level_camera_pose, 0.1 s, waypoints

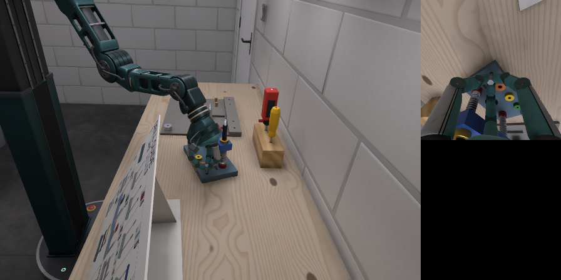R 7 493 694, 10 99 3, -70 4 71, 8, tips 0 -13 152, 11 6 152, -11 6 152. Base. Camera 547, 2 51 86, 100 -4 0
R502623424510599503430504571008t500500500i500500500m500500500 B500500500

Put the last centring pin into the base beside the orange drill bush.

R502625424512599504430505571000t500509495i488493493m513492492
